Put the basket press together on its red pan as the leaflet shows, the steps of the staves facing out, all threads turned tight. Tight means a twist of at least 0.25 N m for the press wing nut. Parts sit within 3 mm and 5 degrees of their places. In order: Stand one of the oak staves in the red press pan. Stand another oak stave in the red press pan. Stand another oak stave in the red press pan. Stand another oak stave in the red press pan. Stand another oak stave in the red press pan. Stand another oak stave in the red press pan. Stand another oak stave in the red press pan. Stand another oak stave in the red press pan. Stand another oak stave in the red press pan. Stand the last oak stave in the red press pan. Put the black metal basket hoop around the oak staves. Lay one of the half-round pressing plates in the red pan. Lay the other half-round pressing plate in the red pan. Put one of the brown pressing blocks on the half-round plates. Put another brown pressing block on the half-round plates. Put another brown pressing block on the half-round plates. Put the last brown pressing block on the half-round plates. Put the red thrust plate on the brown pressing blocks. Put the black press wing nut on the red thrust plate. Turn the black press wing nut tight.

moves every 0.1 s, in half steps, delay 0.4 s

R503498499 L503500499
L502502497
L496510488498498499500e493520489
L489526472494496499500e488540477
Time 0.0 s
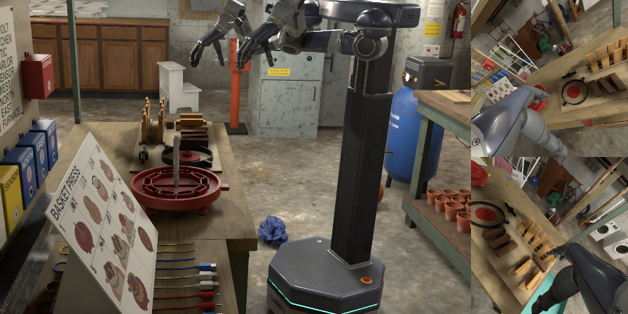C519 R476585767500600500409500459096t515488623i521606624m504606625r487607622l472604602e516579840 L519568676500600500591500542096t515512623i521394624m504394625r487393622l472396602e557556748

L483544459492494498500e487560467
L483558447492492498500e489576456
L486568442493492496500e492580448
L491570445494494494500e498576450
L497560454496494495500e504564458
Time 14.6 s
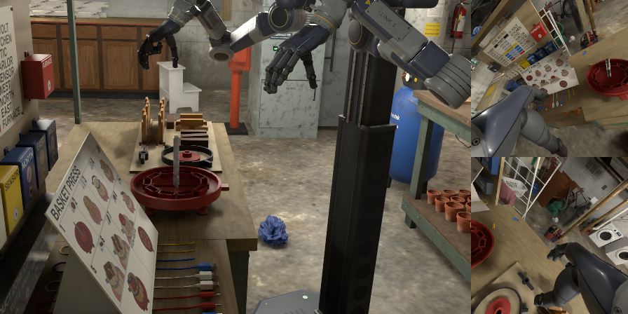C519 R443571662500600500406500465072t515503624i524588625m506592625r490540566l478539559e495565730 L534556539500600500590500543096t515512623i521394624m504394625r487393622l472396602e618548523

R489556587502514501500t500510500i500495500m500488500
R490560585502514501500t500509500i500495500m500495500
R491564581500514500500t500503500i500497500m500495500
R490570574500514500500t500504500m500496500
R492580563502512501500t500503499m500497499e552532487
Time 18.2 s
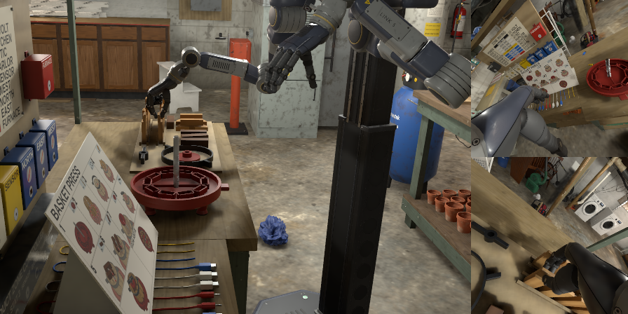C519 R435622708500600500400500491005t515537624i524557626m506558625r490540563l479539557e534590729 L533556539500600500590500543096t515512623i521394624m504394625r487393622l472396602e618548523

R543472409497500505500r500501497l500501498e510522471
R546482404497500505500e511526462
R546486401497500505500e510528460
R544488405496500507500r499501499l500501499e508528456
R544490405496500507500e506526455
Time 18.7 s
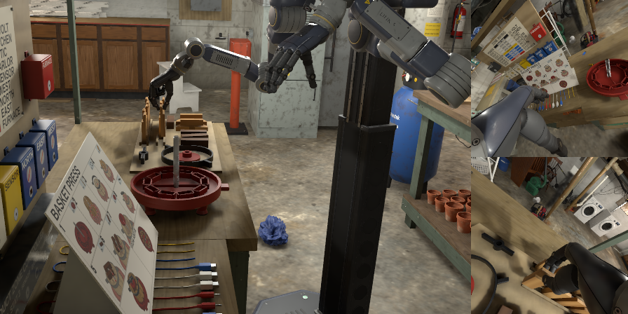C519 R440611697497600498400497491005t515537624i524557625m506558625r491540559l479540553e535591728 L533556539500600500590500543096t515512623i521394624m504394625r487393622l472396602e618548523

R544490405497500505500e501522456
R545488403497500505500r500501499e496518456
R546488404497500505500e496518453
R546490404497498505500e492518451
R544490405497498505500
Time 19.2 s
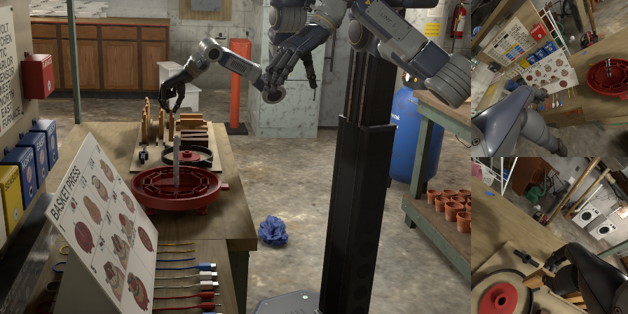C519 R452608670491599495401491491005t515537624i524557625m506558625r490542557l478541551e537598715 L534556539500600500590500543096t515512623i521394624m504394625r487393622l472396602e618548523

R541490410496500507500
R541492417497500505500e479506461
R539492421497500505500e452498475
R536490421497500505500e435492477
R538490418497498505500e424488468
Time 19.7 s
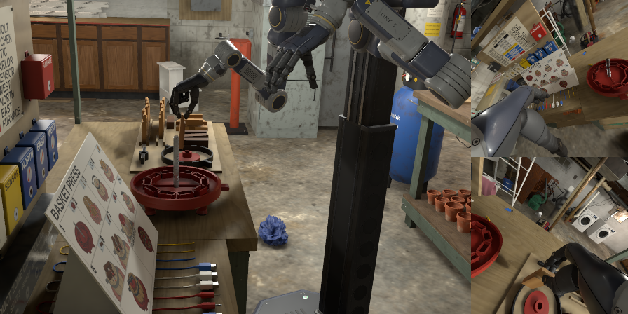C519 R464605643486599492401485491005t515537624i524557625m506558625r490543556l478541551e536603701 L534556538500600500590500543096t515512623i521394624m504394625r487393622l472396602e618548523

R542490411497498505500e419482453
R544490405496500507500e420476435
R545488403496500507500e431472421
R547490402496498507500e448472412
R549496403496498507500e464472408
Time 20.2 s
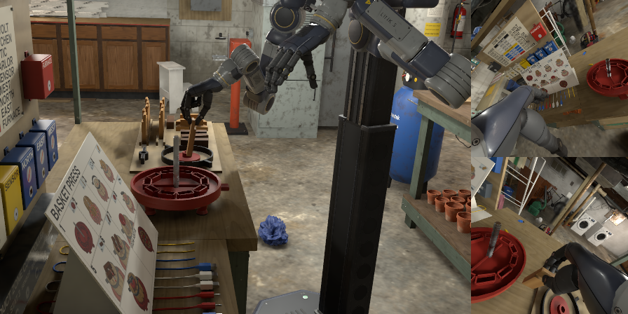C519 R475603621481598490402480492005t515537624i524557625m506558625r490543556l478541551e518600692 L534556539500600500590500543096t515512623i521394624m504394625r487393622l472396602e618548523

R543508418495498504500e483478424
R526528450496498502500
R512538479
R507524497
hold
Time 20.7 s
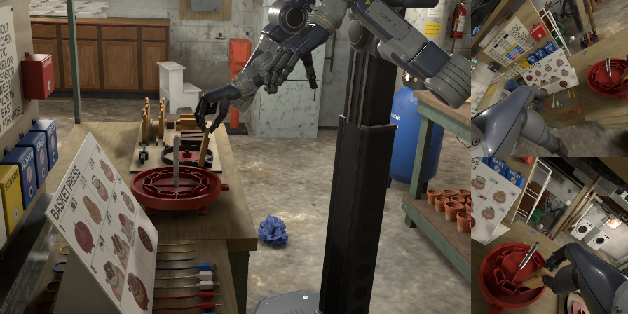C519 R487601594475596487404474493005t515537624i524557625m506558625r490542556l478541551e506593669 L534557538500600500590500543096t515512623i521394624m504394625r487393622l472396602e618548523

hold
R501498503500500500500
R501500503499502502500
R500504500500504504500t501515495
R502508501500506507500
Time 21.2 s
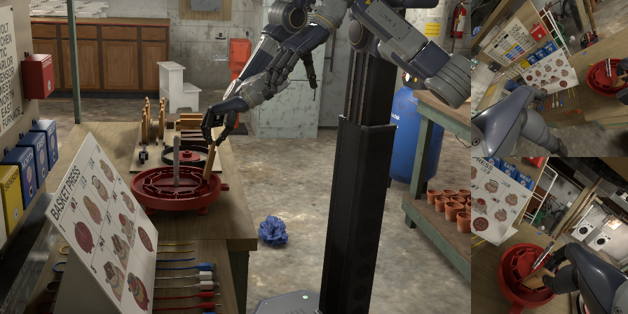C519 R489607589474595485404473493005t515537624i524557625m506558625r490542556l478541551e508594669 L534556539500600500590500543096t515512623i521394624m504394625r487393622l472396602e618548523

R501508503
R501508503
R501506505500502500500
R506504509
R506502509501500498500
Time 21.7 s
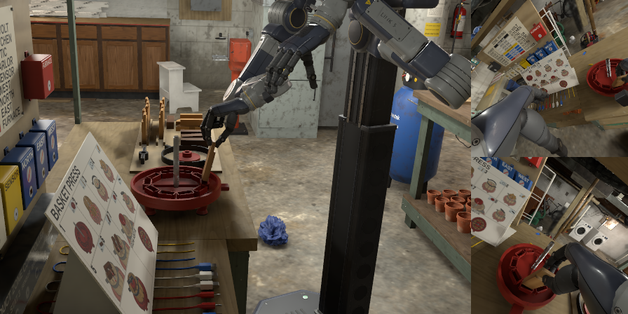C519 R489608589470595486405470496005t514537624i523557625m506558625r490542556l478541551e508594668 L534556538500600500590500543096t515512623i521394624m504394625r487393622l472396602e618548523

R498500503503498495500
R491500499504498493500
R490500497505500491500
R489500495505500489500
R489502495506500490500
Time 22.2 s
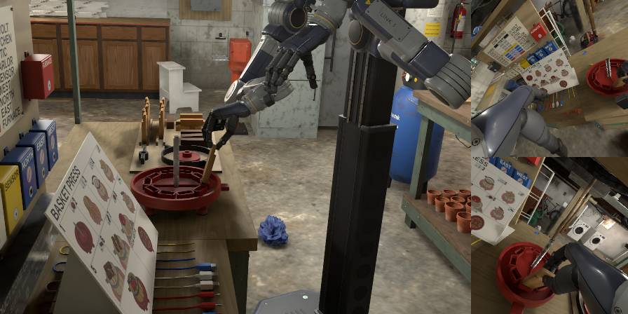C519 R490610590471595487404471496005t514537624i523557625m506558625r490542556l478541551e509595668 L534556538500600500590500543096t515512623i521394624m504394625r487393622l472396602e618548523

R490502497505500491500
R492500498505498491500
R489502498503498490500
R489502498503500490500
R490502497505500491500
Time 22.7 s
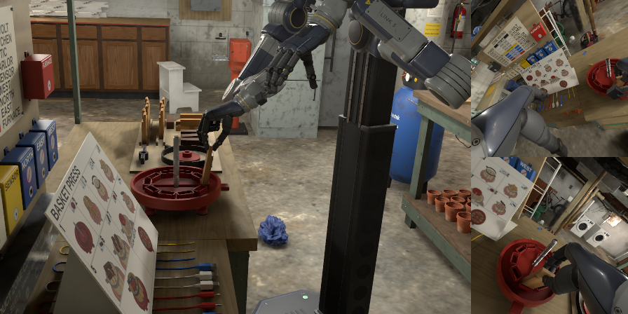C519 R487611588480598492402479494005t514537624i523557625m506558625r490543556l478541551e507593665 L534557538500600500590500543096t515512623i521394624m504394625r487393622l472396602e618548523

R492504498505500491500
R494506499502500492500
R494506499502500492500
R494506499504500493500
R496504500
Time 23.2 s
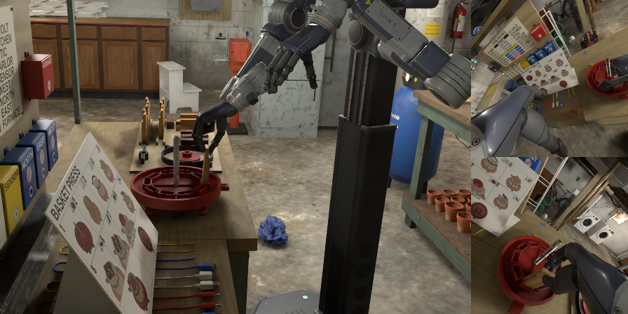C519 R484612587489599497401488493005t514537624i523557625m506558625r490543556l478541551e505591663 L534556538500600500590500543096t515512623i521394624m504394625r487393622l472396602e618548523

R499502502501500498500
hold
hold
Rt501510497i499495499m499495498
Rt500502500i500499500m500499500
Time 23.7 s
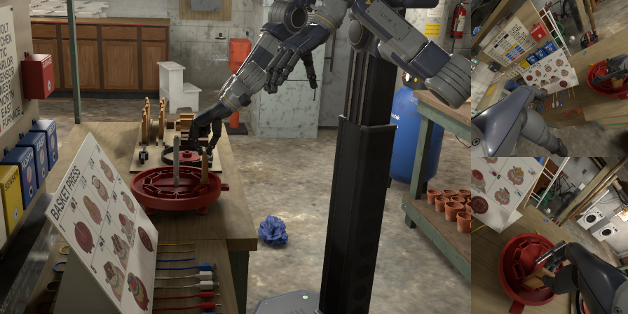C519 R483613586494600500400494493005t514537624i523557625m506558625r490542556l478541551e504589662 L534556538500600500590500543096t515512623i521394624m504394625r487393622l472396602e618548523

Rt500499500i500501500m500501500
Rt500498500i500502500m500503500
Rt500497500i500504500m500504500
Rt500494500i500506500m500505500r500500501l500500501
Rt501493500i500507500m500506500r500500503
Rr500499503l500498505
Rr500498507l500499503
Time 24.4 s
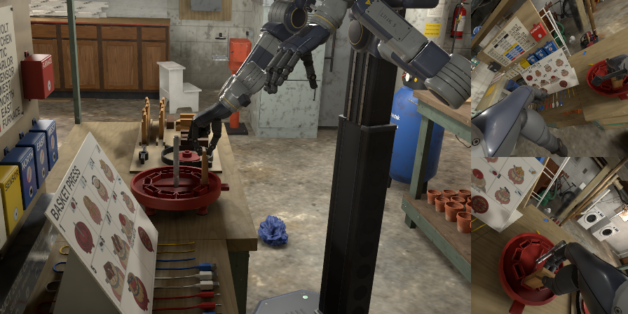C519 R483613586494600500400494493010t514535625i524559626m506561625r490543556l478541551e504590662 L534557538500600500590500543096t515512623i521394624m504394625r487393622l472396602e618548523

Rl501497504
R501500503r500500504l501498503
Rr500500502l501499503
R501490503r500500502
R501458503e484482488
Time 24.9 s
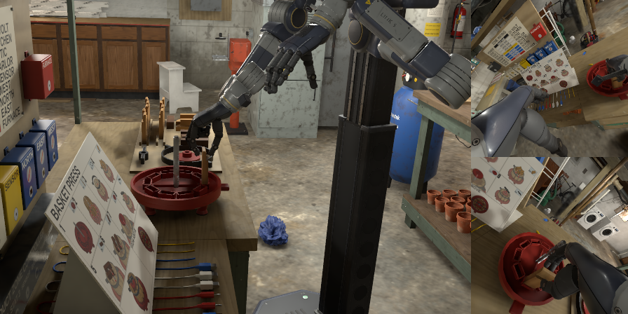C519 R483613586494600500400494493024t515528624i524566626m506566625r490540563l478540555e504590662 L534556538500600500590500543096t515512623i521394624m504394625r487393622l472396602e618548523

R497432512l500500501e475476487
R482432541
R468448572
R458476592499498497500l500501501
R453498600
